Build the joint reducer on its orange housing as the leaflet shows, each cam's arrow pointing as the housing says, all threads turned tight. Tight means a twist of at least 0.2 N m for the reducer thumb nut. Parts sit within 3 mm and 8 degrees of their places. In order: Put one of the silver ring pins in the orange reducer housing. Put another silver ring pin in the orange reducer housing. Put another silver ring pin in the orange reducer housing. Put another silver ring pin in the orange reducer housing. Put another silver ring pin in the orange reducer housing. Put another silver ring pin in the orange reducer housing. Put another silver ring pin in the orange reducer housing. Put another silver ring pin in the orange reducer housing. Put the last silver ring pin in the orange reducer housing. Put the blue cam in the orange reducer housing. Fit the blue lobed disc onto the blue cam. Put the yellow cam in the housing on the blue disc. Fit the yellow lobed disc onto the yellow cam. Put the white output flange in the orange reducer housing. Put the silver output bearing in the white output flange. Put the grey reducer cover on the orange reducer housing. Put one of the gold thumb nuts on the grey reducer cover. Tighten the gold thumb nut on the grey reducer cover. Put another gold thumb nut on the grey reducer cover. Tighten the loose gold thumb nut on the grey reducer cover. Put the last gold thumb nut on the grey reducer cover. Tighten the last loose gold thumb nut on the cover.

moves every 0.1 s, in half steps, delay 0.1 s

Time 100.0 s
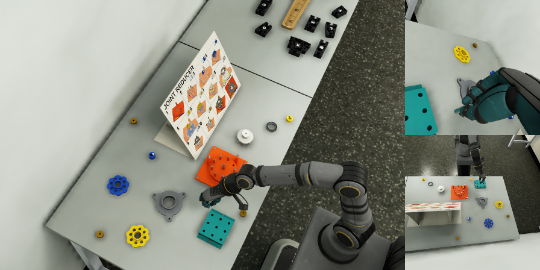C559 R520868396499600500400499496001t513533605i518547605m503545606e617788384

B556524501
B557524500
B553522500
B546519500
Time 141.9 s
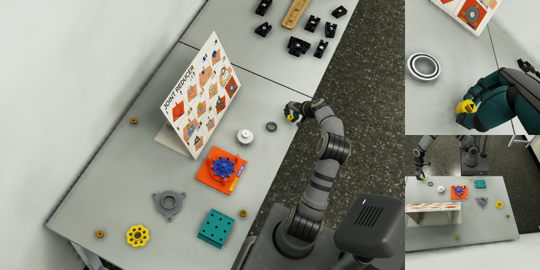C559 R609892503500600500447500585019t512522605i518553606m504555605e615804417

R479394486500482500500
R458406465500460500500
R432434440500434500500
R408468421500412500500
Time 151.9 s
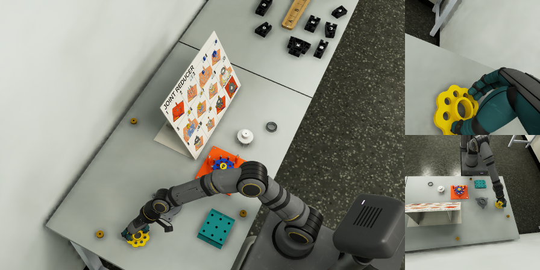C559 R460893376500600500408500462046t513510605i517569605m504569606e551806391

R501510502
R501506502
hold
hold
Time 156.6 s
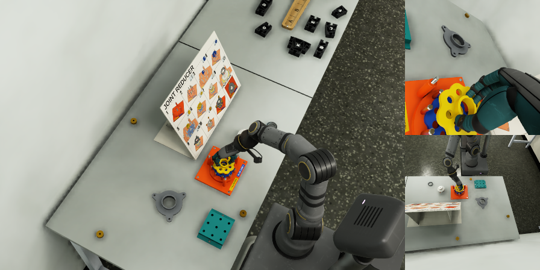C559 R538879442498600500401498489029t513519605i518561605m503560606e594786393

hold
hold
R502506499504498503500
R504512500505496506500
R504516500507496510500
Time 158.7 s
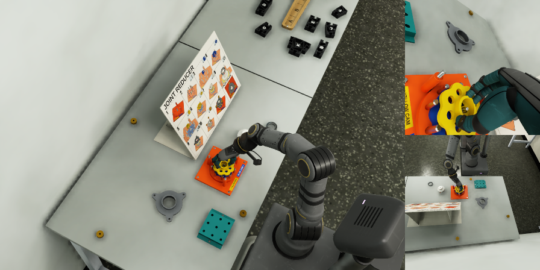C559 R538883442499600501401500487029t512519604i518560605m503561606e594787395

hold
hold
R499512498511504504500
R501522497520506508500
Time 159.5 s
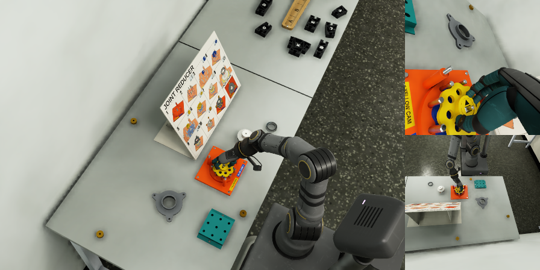C559 R538886442497599510401498489029t512519604i518561605m503561606e595786394

Rt502508499i499495499m501495498
hold
Rt501504500i500498500m500498500
Rt499500500i501500500m499500500
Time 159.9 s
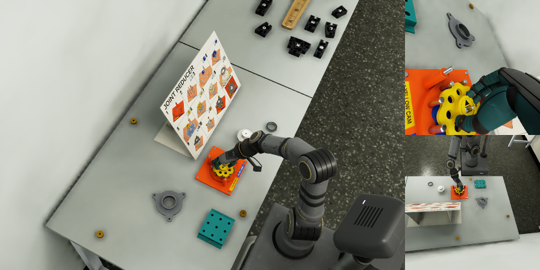C559 R538886442497599511401498490029t513519604i518560605m504560605e595786393

Rt499499500i500501500m499501500
Rt500499500i500502500m500502500
Rt500498500i500503500m500503500
hold
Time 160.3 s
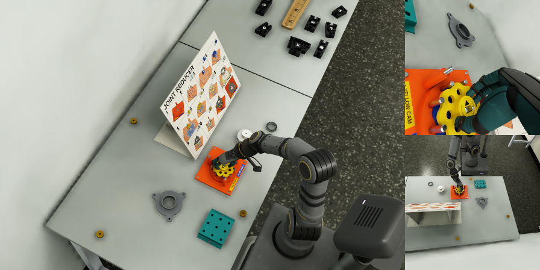C559 R538886442497599511401498490031t512517604i518562605m503562606e595786393

Rt500498500i500501500
Rt500498500i500499500
R500494500i500499500m500501500
R500482500t501498500
R501464502t501498500
R499446503
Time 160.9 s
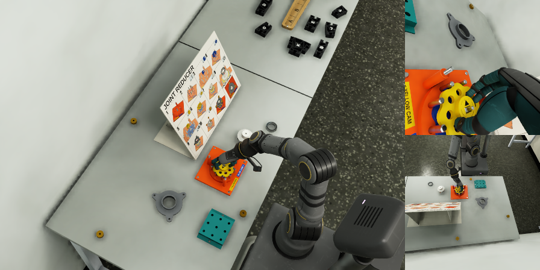C559 R538886442497599511401498490035t512516604i518563605m503564606e595786393

R510440520497504499500i500501500
R528446546496510500500
R550462580493514499500
R565478606490520498500
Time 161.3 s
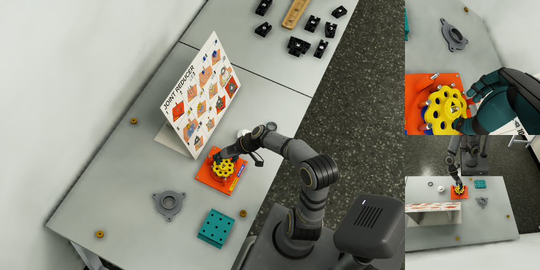C559 R540877444497599511400498492037t513514604i518564605m503565606e595785388

R574490620488522499500
R577498625487522497500
R574502620490522498500
R568504607492520497500
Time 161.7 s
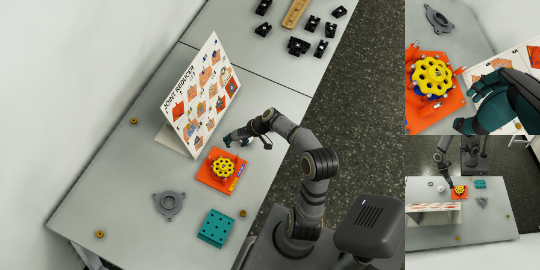C559 R550874461498600505400498502037t513514604i518564605m503565606e597788397

R554508585494516496500
R540514561496512497500
R523516536
R512512519
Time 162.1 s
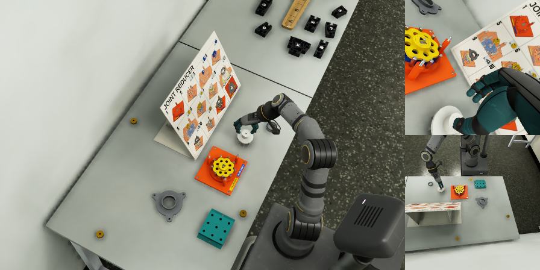C559 R560875475500600500401500512037t513514604i518564605m503565606e599793407

R504506507500502500500
hold
R498500501
hold
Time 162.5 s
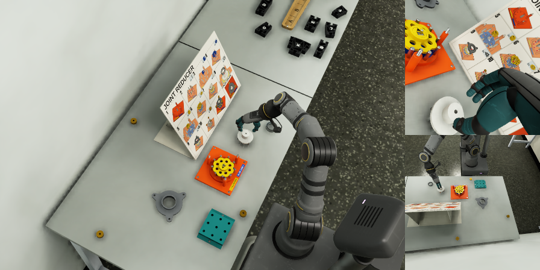C559 R562877478500600500401500513037t513514604i518564605m503565606e600794409

hold
hold
hold
R497498499
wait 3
R498500501
hold
R498502501t500498500i500503500m501502499
R498514501
R498528501m500502500
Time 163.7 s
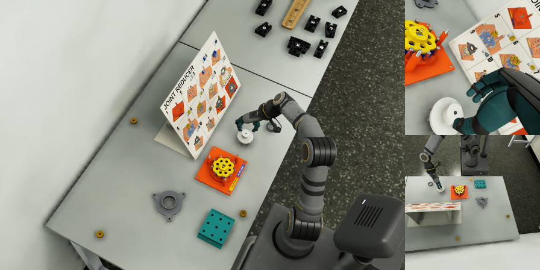C559 R561877477500600500401500514037t513514604i518564605m503565606e600794409

R498540501
R498544501
R498544501
R498538501
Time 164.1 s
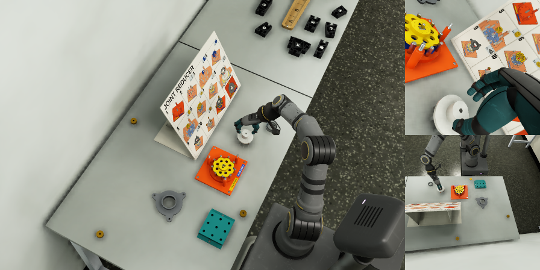C559 R561882478500600500401500514041t513513604i518567605m503567605e600796411

hold
R500514500
hold
hold
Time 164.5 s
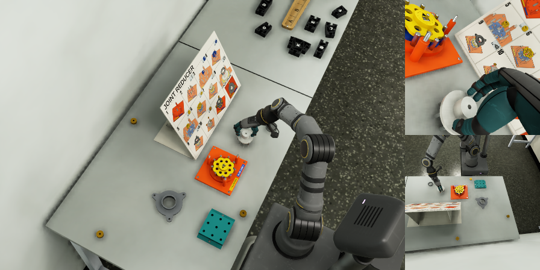C559 R561887478500600500401500513042t513513604i518567605m503567605e600797413

hold
hold
Rt500505500i500495500m500495500
hold
Rt500505500i500495500m500495500
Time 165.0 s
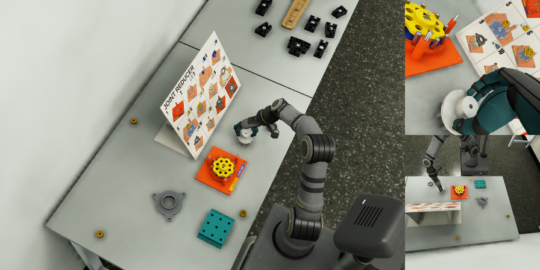C559 R561887478500600500401500514037t513515604i518564605m503565605e600797413

Rt500504500i500496500m500495500
Rt500504500i500496500m500495500
Rt500504500i500496500m500495500
Rt500504500i500496500m500495500
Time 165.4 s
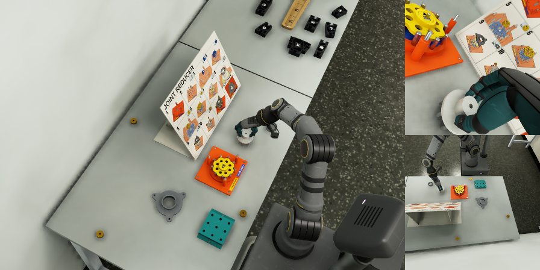C559 R561887478500600500401500514027t513519604i518559605m503558605e600797413

Rt500499500i500496500m500497500
Rt500502500i500499500m500499500
Rt500507498i499498499m500499499
Rt501509498
Rt501509498i500496499m500497499
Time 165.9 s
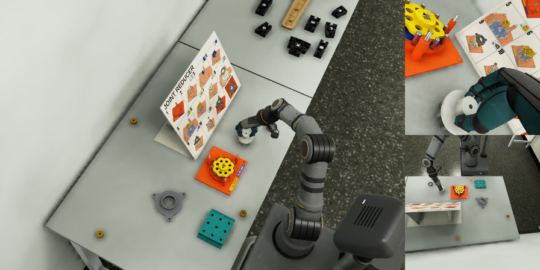C559 R561887478500600500401500514024t513520605i518557605m503557606e600797413

R498492501t500507499
R498478501t500505499
R498458501t500504499i500497499
R499440498t500505499i499498500
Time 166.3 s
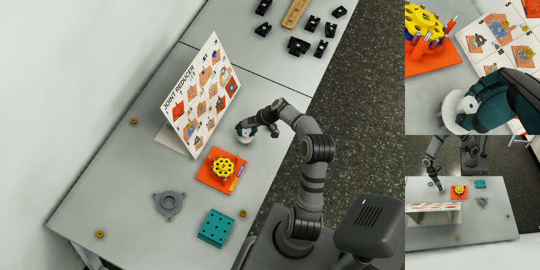C559 R561886478500600500401500514023t513521604i518557605m503557606e600797413

R498422496
R495406494500498500500
R483406475500490500500t500506499i500497499
R463422445500478500500t500507499i500496499
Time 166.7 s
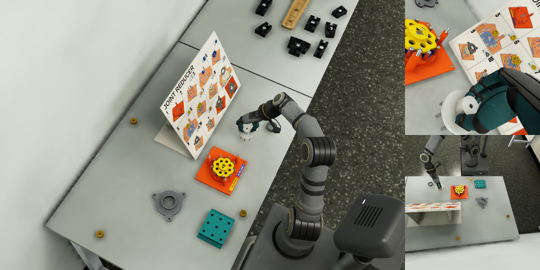C559 R561878477500600500401500514024t513520604i518557605m503556605e599793408

R442450413500466500500t500508499
R429474390500456500500
R423490380498452501500
R420496377497452499500
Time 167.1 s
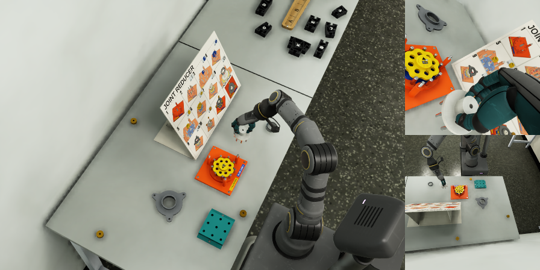C559 R554866467500600501400500499023t513521605i518557605m503557606e597789400

R426506385497456499500
R436520400500462500500
R453534425500470500500
R470540455
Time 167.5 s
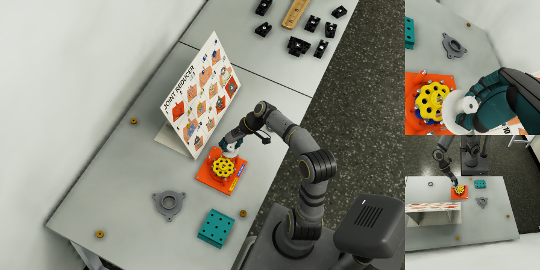C559 R542866448500600500403500474023t513521605i518557605m503557606e594786393

R484536477498490501500
R494522492t500505499i500497500
hold
hold
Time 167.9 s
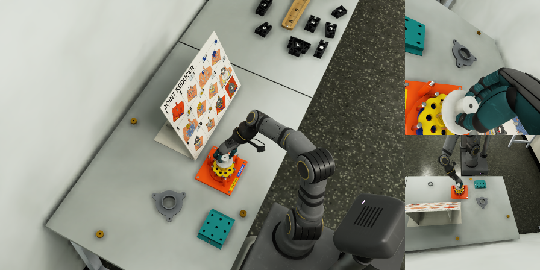C559 R538872442499600500406500467023t513521605i518557605m503557606e593787394

Ri500497499
hold
hold
hold
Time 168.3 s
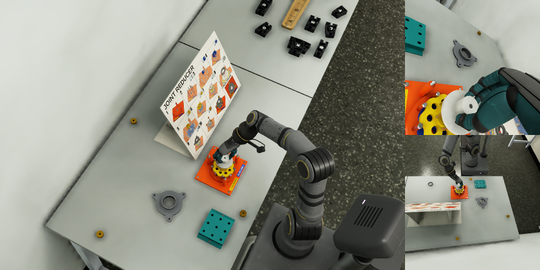C559 R538872442499600500406499466023t513521605i518557605m503557606e593787394

R501500502
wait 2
R500512500499502498500
R500522500
R500528500
